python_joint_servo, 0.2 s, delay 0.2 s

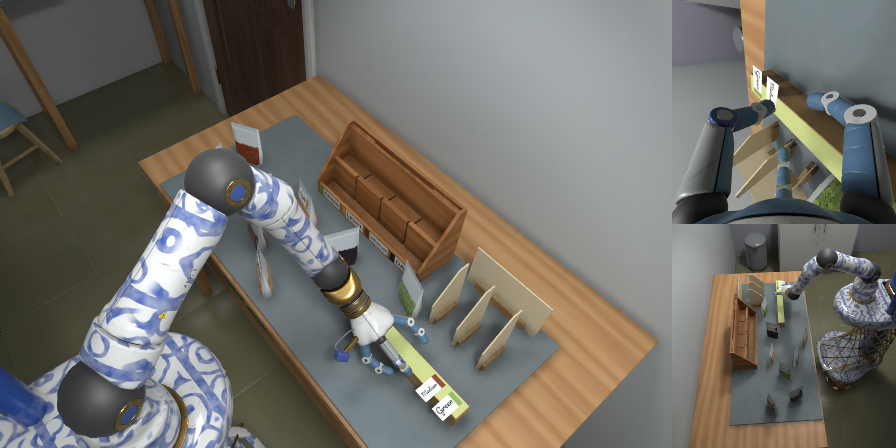R joints -15 53 -19 112 -72 36 2, 505 -195 91, 11 -75 -65, 40 63 -66, 70, tips 0 -21 147, 32 19 146, -61 35 147. Torso joints 565. Base. Camera 134 -408 1078, 41 45 -79, 74 -67 0
arm.servo_j([-0.270, 0.920, -0.338, 1.949, -1.265, 0.630, 0.039])
arm.gripper.move(0.070)
arm.move_thumb(0.000, -0.021, 0.147)
arm.move_index(0.032, 0.019, 0.146)
arm.move_middle(-0.061, 0.035, 0.147)
torso.move(0.565)
base.move(0.000, 0.000, 0.000)

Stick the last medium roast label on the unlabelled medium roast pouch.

arm.servo_j([-0.272, 1.085, -0.450, 1.901, -1.412, 0.602, 0.231])
arm.move_thumb(0.000, -0.020, 0.146)
arm.move_index(0.032, 0.019, 0.147)
